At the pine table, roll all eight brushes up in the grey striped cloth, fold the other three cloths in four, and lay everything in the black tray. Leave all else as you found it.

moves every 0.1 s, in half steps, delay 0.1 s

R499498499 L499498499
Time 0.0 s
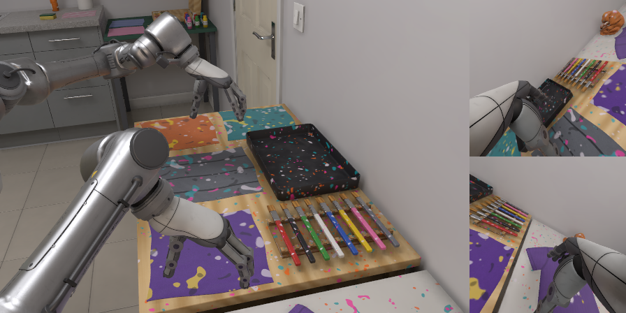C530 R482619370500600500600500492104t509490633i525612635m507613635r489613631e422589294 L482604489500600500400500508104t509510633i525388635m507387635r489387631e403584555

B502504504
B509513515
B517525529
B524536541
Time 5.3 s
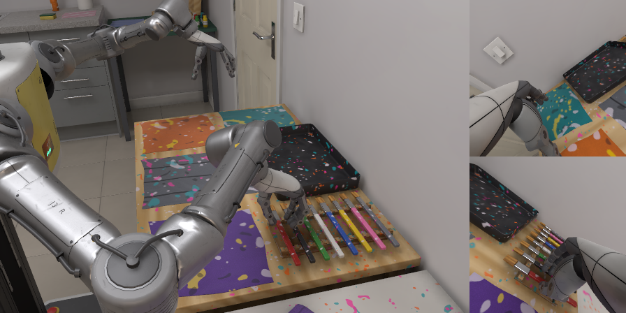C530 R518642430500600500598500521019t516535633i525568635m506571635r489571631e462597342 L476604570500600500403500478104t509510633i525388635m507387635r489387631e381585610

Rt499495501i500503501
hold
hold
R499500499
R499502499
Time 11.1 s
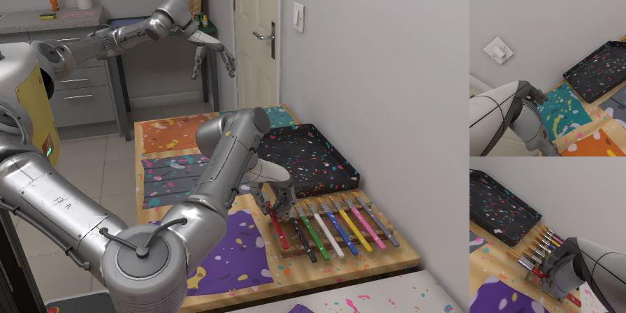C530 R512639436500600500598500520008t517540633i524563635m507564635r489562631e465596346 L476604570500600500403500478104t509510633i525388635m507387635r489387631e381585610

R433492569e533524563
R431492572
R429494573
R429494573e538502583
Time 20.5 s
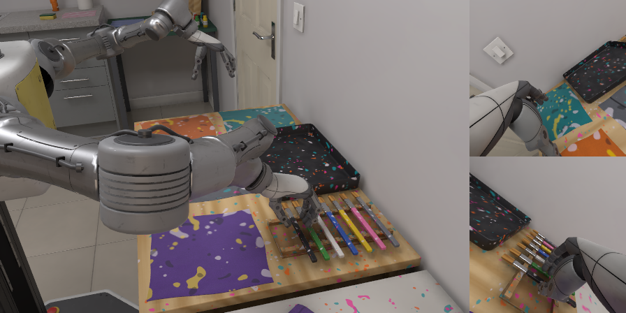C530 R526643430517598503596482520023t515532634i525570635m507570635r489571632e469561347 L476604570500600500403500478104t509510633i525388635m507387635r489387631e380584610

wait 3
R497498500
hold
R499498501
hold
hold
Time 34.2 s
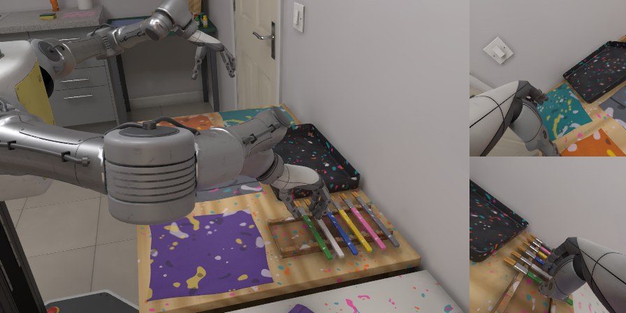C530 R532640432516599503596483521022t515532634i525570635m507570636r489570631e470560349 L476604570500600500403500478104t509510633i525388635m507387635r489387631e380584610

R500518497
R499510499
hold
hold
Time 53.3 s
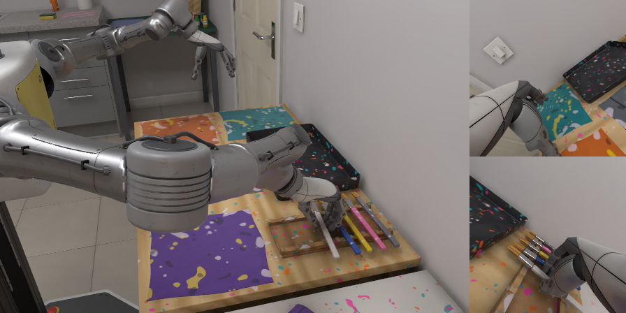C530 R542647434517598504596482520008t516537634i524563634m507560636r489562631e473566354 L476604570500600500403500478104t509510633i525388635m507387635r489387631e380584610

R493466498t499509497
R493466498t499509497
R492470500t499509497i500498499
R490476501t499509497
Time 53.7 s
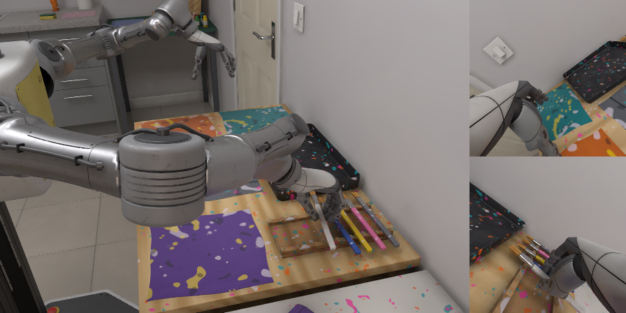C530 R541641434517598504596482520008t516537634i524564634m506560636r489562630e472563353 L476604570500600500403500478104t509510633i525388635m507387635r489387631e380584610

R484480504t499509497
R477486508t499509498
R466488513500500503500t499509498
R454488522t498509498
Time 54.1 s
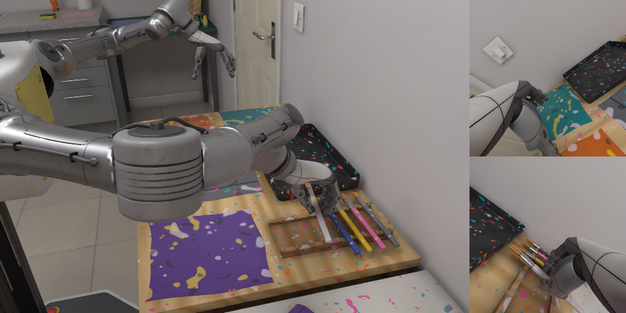C530 R538637435517598504596482520008t516537634i524563634m506560636r489562630e472561352 L476604570500600500403500478104t509510633i525388635m507387635r489387631e380584610

R446488530498500504500t498509497
R438490537t498509497e512492521
R431490541498500504500t498509497e515492527
R425492544498500504500t498509497i500498500e516492531
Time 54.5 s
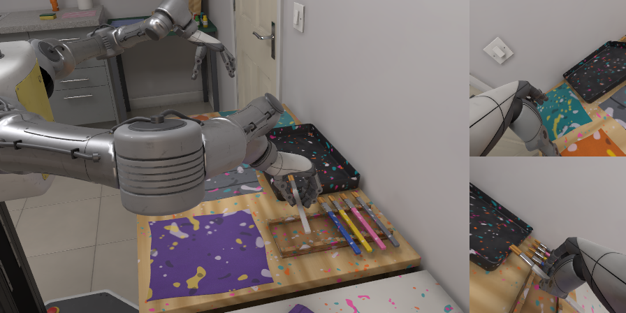C530 R527635441515599503597485520008t516537634i524563634m506560636r489562630e473559354 L476604570500600500403500478104t509510633i525388635m507387635r489387631e380584610

R423492546500500506500t498509497
R423492549500498506500t498509497
R423494549497498506500t498509497
R425496549t498509497
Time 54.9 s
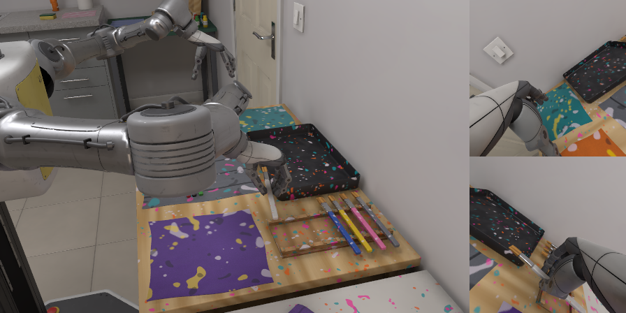C530 R511634450512599503597488521008t516537634i525563635m506560636r489562630e476558360 L476604570500600500403500478104t509510633i525388635m507387635r489387631e381584610

R430496548498500504500t498509497
R435498545500498506500t498509497
R438498545500498506500t498509497
R438500548498498504500t498509497
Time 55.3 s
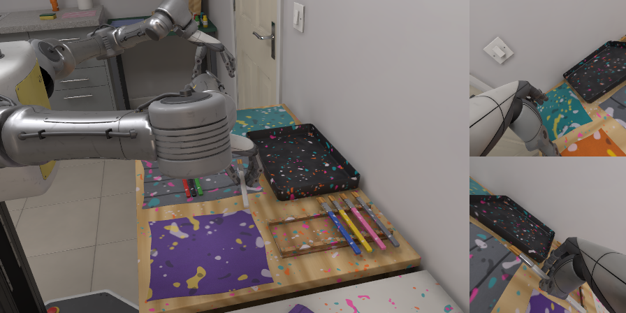C530 R496633460509600502597491521008t516537634i525563635m506560636r489562630e480558372 L476604570500600500403500478104t509510633i525388635m507387635r489387631e381584610

R437502552498498504500t498509497
R435504554498498504500t498509497
R434506558500498506500t497509497
R434508558500498506500t497509497
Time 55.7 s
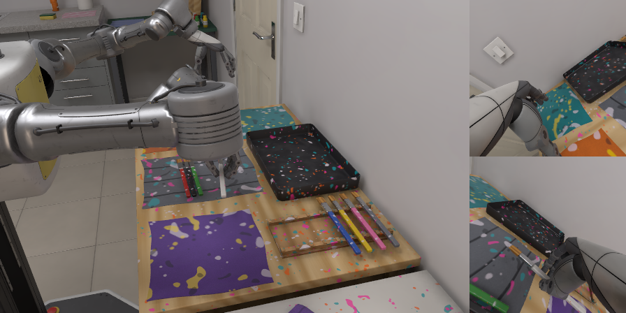C530 R482634471506600501597494523008t516537634i525563635m506560636r489562630e484560387 L476604570500600500403500478104t509510633i525388635m507387635r489387631e381584610

R435510559498498504500t497509497
R436510558498498504500t497509497
R442510555500498506500t497509497
R448510550501496504500t497508497
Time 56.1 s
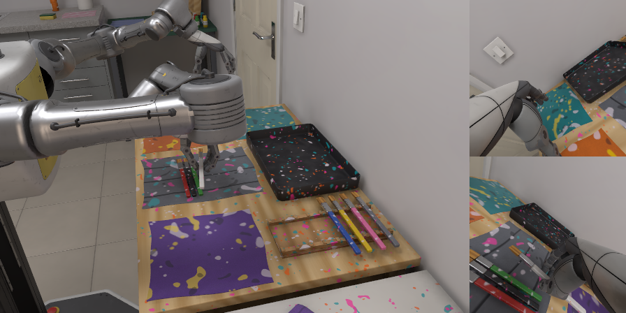C530 R469636484503600500597497524008t516537634i525563635m506560636r489562630e486564406 L476604570500600500403500478104t509510633i525388635m507387635r489387631e381584610

R454512544t497508498
R460512536500498503500t497509498
R470512526t497509498
R480512519t497510497i500498499m500493497
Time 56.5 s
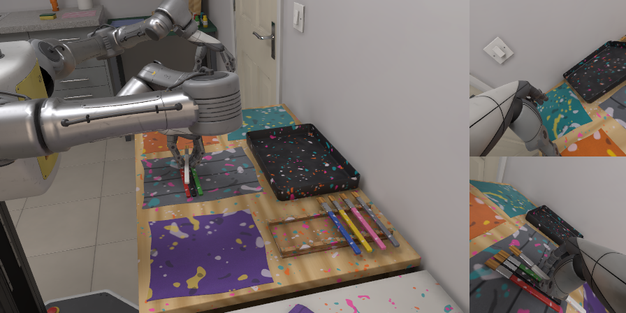C530 R459639494500600500597500526009t516537634i525563634m506559636r489562630e484567420 L476604570500600500403500478104t509510633i525388635m507387635r489387631e381584610

R487516512t497510497
R493520507t497510497
R494522503t497510497
R496522501t497510497
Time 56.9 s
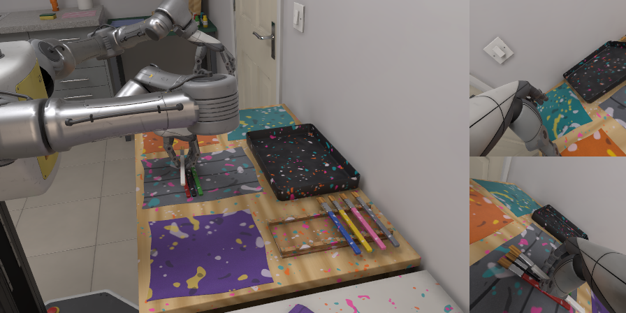C530 R456643497500600500597500526008t516537634i525563634m507560636r489562630e483570425 L476604570500600500403500478104t509510633i525388635m507387635r489387631e381584610

R497518500t497510497
R497512500t497510497
Rt497510497
R499500499t497510497
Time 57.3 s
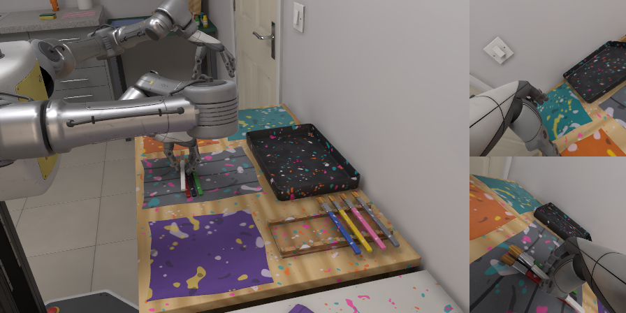C530 R455647498500600500597500526008t516537634i525563634m507560636r489562630e483573426 L476604570500600500403500478104t509510633i525388635m507387635r489387631e381584610

Rt497510497
Rt497510497
Rt497510497
R500500497500496500500t497510497
R500502497500494500500t497510497
R502504496500490500500t497510497
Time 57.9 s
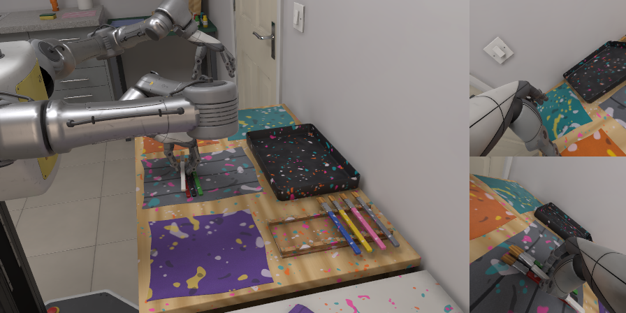C530 R455647498500600500596500527008t516537634i525563634m507560636r489562630e483573426 L476604570500600500403500478104t509510633i525388635m507387635r489387631e381584610

R504504496500488500500t497510497
R504504496501488499500t497510497
R503502497501492499500t497510497
R500500497500496500500t497510497
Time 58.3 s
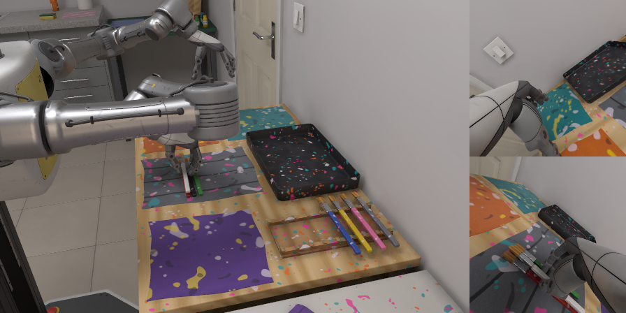C530 R456648498500600500594500534008t516537634i525563634m507560636r489562630e484572423 L476604570500600500403500478104t509510633i525388635m507387635r489387631e381584610

Rt497510497
Rt497510497
Rt497510497
Rt497507498m499494498
Rt499502499i500499500m500498499
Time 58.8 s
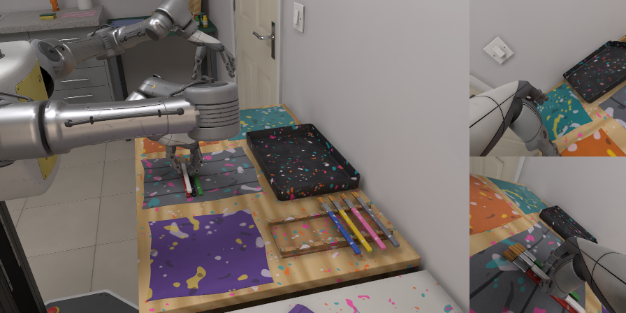C530 R457648497500600500593500536008t516537634i525563634m507560636r489562630e484572423 L476604570500600500403500478104t509510633i525388635m507387635r489387631e381584610

Rt500499500i500501500m500501500
R499498499r500501500
R499496499i500502500m500501500r500502500
Rt500499500i500502500m500501500
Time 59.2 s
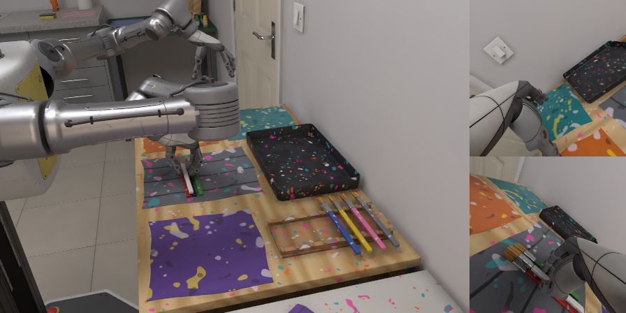C530 R457648497500600500593500536011t516535634i525564634m507561636r489562630e484572423 L476604570500600500403500478104t509510633i525388635m507387635r489387631e381584610

Rt500497500i500503500m500503499r500504500
Rt499495500i500505501m500506499r500506500
Rt499497500i500505501m500508500
Rm500506500r500504501
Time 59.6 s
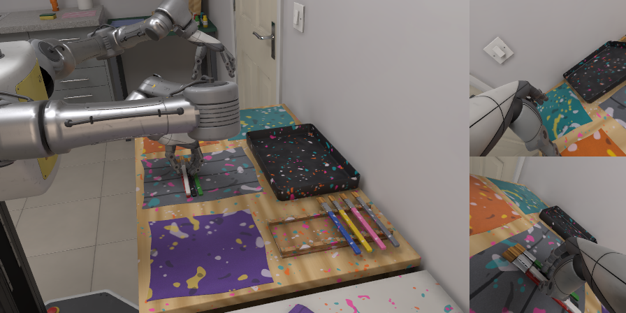C530 R457648498500600500593500536017t516533634i525567634m507564635r489566630e484572423 L476604570500600500403500478104t509510633i525388635m507387635r489387631e381584610

Ri500501500
Ri500499500
hold
hold
R500492497
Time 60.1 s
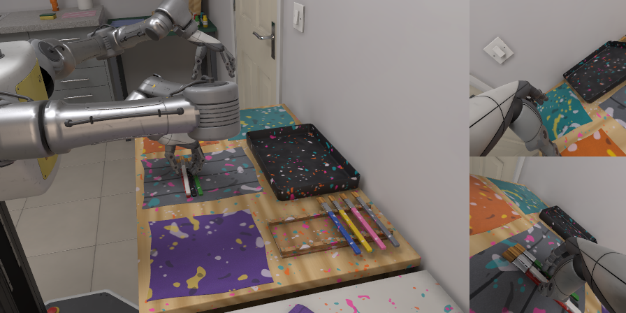C530 R457648498500600500593500536022t515531634i525569635m507570635r489570631e484572423 L476604570500600500403500478104t509510633i525388635m507387635r489387631e381584610

R499486496
R500478494
R503472492
R506470492
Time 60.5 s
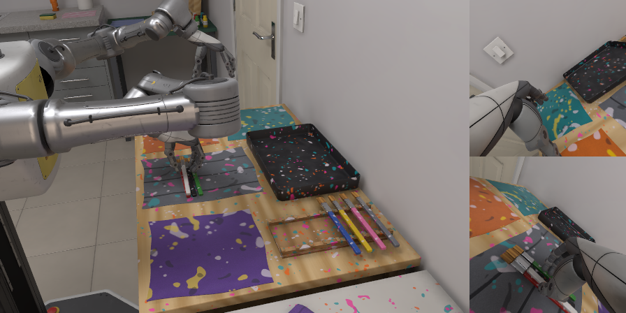C530 R457645497500600500593500536022t515531634i525569635m507570635r489570631e484570422 L476604570500600500403500478104t509510633i525388635m507387635r489387631e381584610

R506474489
R509478486
R515482481501502499500
R525484474500504497500
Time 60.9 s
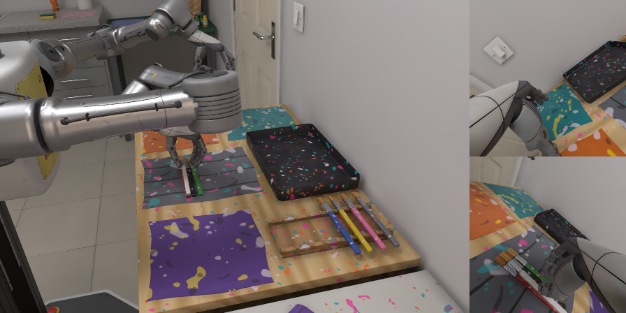C530 R459640495500600500593500536022t515531634i525569635m507570635r489570631e484566419 L476604570500600500403500478104t509510633i525388635m507387635r489387631e381584610

R535484467500504497500
R542484460500506497500e506492442
R548484454500508497500
R555486450502508496500
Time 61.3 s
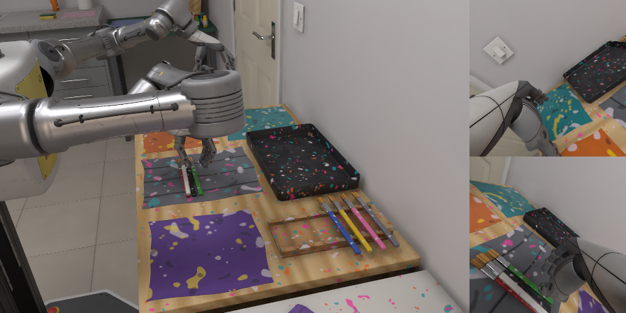C530 R467637488502600500595498532022t515531634i525569635m507570635r489570631e486563410 L476604570500600500403500478104t509510633i525388635m507387635r489387631e381584610

R558488448502508496500
R562490446502508496500
R565490443502508496500
R566490445502508496500
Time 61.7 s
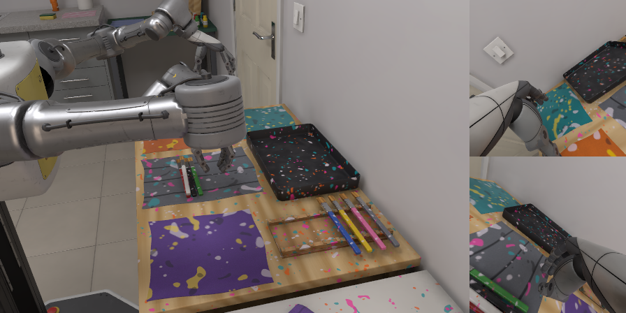C530 R480635477505600501596495527022t515531634i525569635m507570635r489570631e485561395 L476604570500600500403500478104t509510633i525388635m507387635r489387631e381584610

R566490445502506496500
R563492448500504494500
R562496449500504494500
R563498453502502496500
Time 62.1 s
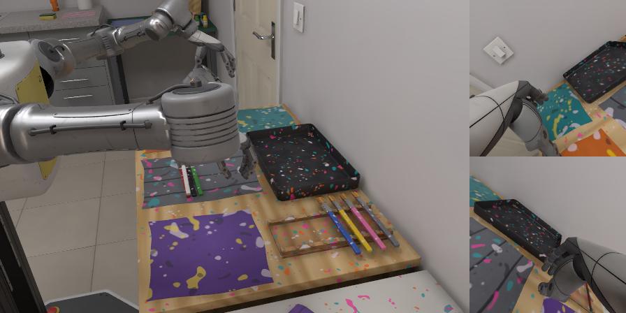C530 R495633467508600501597492523022t515531634i525569635m507570635r489570631e483558380 L476604570500600500403500478104t509510633i525388635m507387635r489387631e380584610

R565500455502502496500
R570500452502502496500
R576502449502502496500
R580504448502500493500
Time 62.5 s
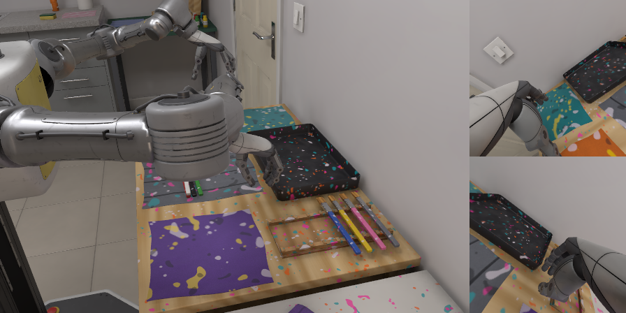C530 R510634457510599502597490521022t515531634i525569635m507570635r489570631e479558369 L476604570500600500403500478104t509510633i525388635m507387635r489387631e380584610

R582504447502500493500
R583504448
R579506452502502496500
R576508455502502493500
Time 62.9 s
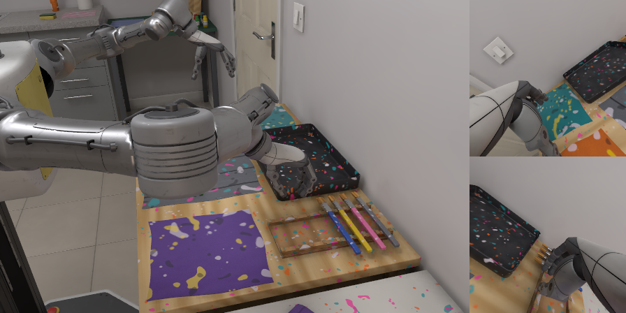C530 R528635447513599503597487521022t515531634i525569635m507570635r489570631e476559360 L476604570500600500403500478104t509510633i525388635m507387635r489387631e380584610

R569508459
R560508462502500496500
R550510469
R537510475
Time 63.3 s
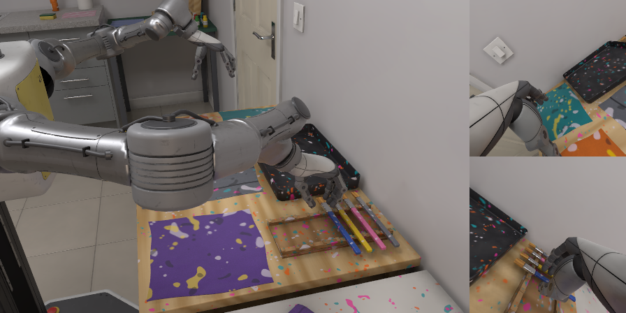C530 R542637439516599503597484520022t515531634i525569635m507570635r489570631e475561357 L476604570500600500403500478104t509510633i525388635m507387635r489387631e380584610

R527510482500500497500
R516516488
R507520493
R503520494
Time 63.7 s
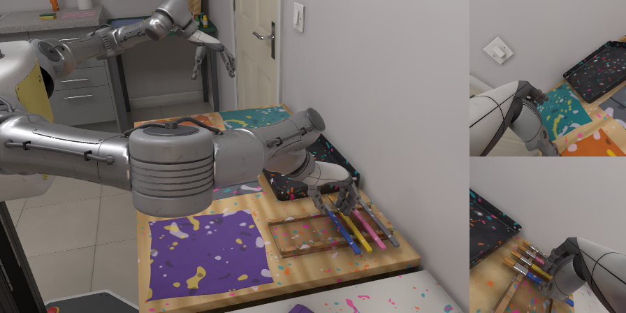C530 R548641436517599503596483521022t515531634i525569635m507570635r489570631e475563357 L476604570500600500403500478104t509510633i525388635m507387635r489387631e380584610

R500516497
R499510499
hold
hold
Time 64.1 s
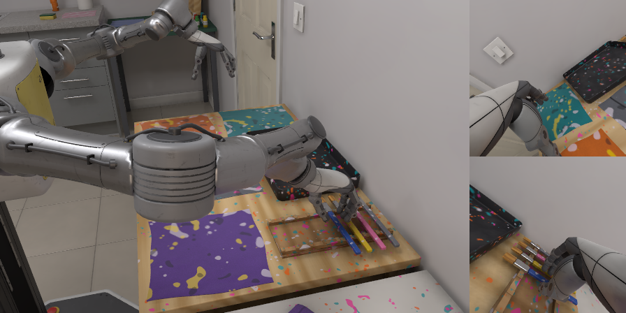C530 R549644435517598503596483520022t515531634i525569635m507570635r489570631e475565357 L476604570500600500403500478104t509510633i525388635m507387635r489387631e380584610

hold
hold
hold
R497498500
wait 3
R497502500
R499506499
R499510499
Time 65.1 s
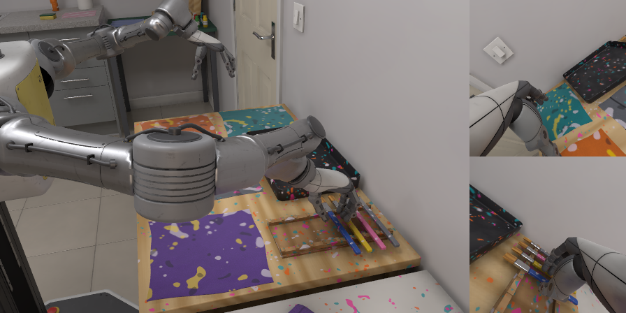C530 R548644436517598503596483520022t515531634i525569635m507570635r489570631e475565357 L476604570500600500403500478104t509510633i525388635m507387635r489387631e380584610

R499510499
R497510500501502499500
R499508499
R499508499
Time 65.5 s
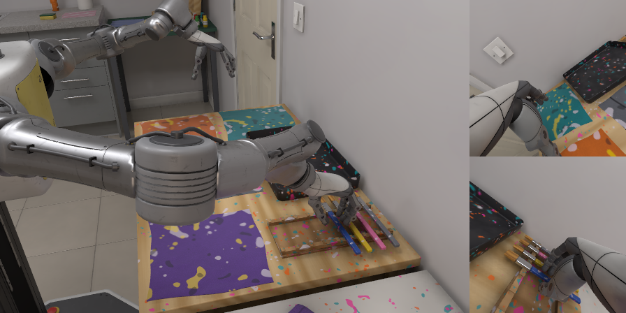C530 R548646436517598503596482520022t515531634i525569635m507570635r489570631e475567358 L476604570500600500403500478104t509510633i525388635m507387635r489387631e380584610

R499510499
R497508497
R497504497m499500500
hold
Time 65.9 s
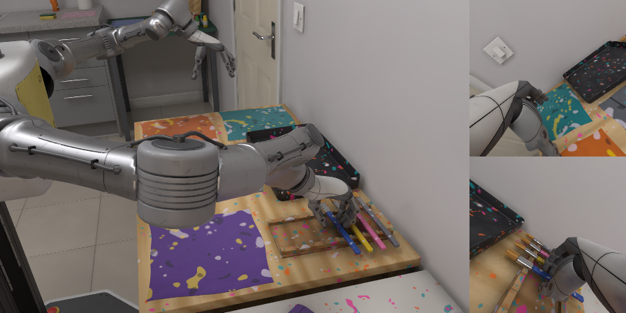C530 R548648436518598504596482520022t515531634i525569635m507570635r489570631e476568358 L476604570500600500403500478104t509510633i525388635m507387635r489387631e380584610

hold
hold
R500498500t501503500i500498500m500497500r500497500
R503498500501500501500t500504499i500499500m500499500r500494500
R503498500t501508498i499497499m500498499
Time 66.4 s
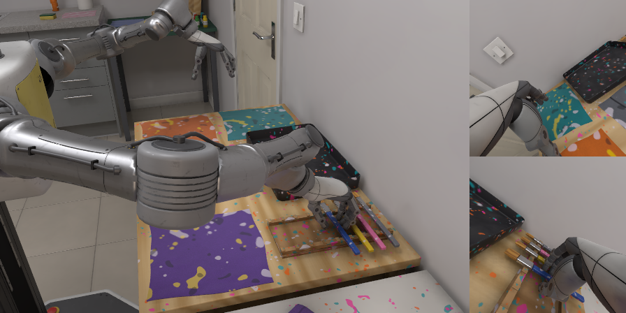C530 R549649435518598504596482520021t515532634i525569635m506570635r489570631e476568358 L476604570500600500403500478104t509510633i525388635m507387635r489387631e380584610

R503498500t500502500i500499500m500498500r500498500
R501498499t500502501i500497501m500496501r500499500
Rm500496501
Rt500499500i500501500m501500500
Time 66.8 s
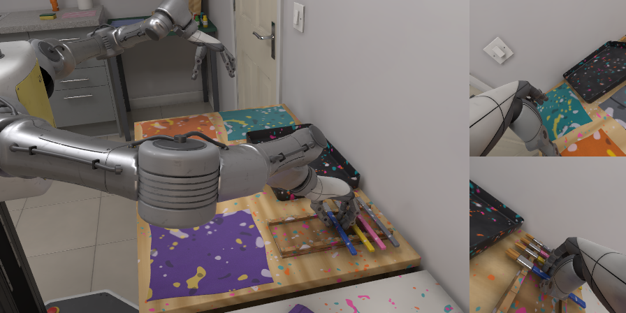C530 R549649436517598504597483519014t516536634i525567635m506566635r489565632e476568358 L476604570500600500403500478104t509510633i525388635m507387635r489387631e380584610

Rt501506499i500497499m500497499r500495500
Rt500502500i500497500r500498500
Rt501504500i500496500m500495500r500495500
Rt500501500i500500499m501500500r500498499
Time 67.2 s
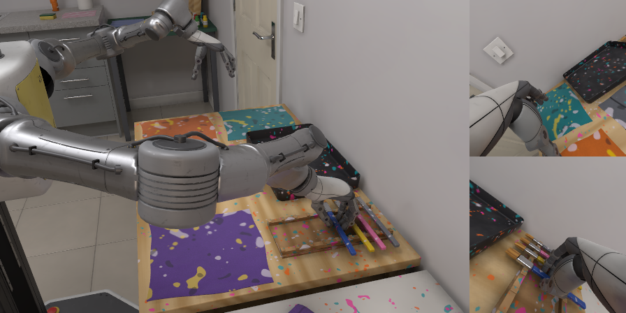C530 R549649436517598504597483519010t516538634i525564635m506564635r489563632e476568358 L476604570500600500403500478104t509510633i525388635m507387635r489387631e380584610

Rt501506498i500499499m500500499
Rt501511496i499497498m500499498r500498499
Rt501512496i499495499m499498499r500499500
Rt501511496m500497499
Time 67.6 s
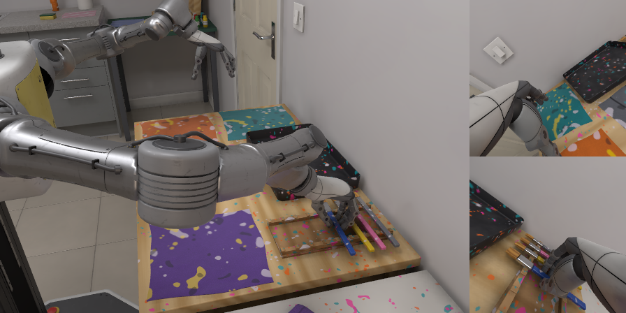C530 R549649436517598504597483520009t517538634i525564635m507563635r489562631e476568358 L476604570500600500403500478104t509510633i525388635m507387635r489387631e380584610

Rt501510497r500498499
Rt501510497r500497499
Rt501510497
Rt501510497
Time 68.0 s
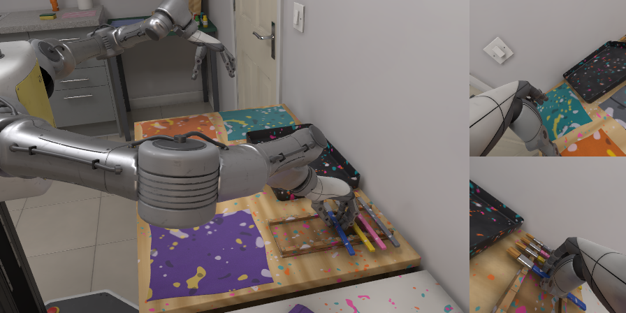C530 R549649436517598504597483520008t517539634i525564635m507563635r489562632e476568358 L476604570500600500403500478104t509510633i525388635m507387635r489387631e380584610

Rt501510497
Rt501510497
Rt501510497
R499494499t501510497
R497490500t501510497
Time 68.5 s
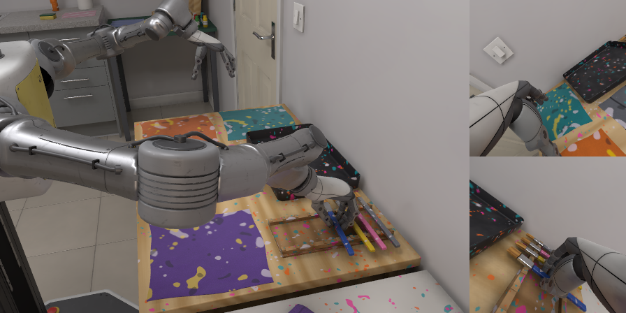C530 R549649436517598504597483519008t517539634i525564635m507563635r489561632e476568358 L476604570500600500403500478104t509510633i525388635m507387635r489387631e380584610

R496482498t501510497
R494474500t500510497
R494468500t500510497i499494498e501476504
R493464498t500510497e500474503
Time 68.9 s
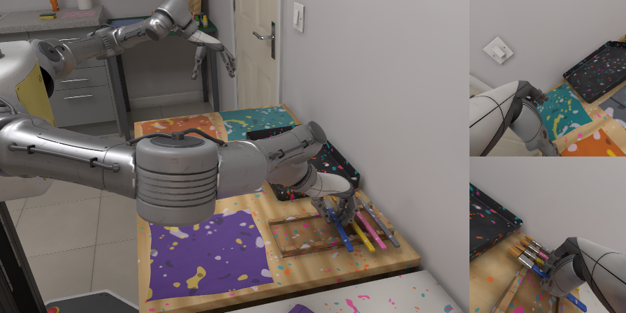C530 R549645436517598504597483519008t517539634i525564635m507563635r489561632e475565358 L476604570500600500403500478104t509510633i525388635m507387635r489387631e380584610

R492466500t500510497e497484497
R490474498499498501500t500510497
R487480501t500510497i500495498
R482484504t500511497
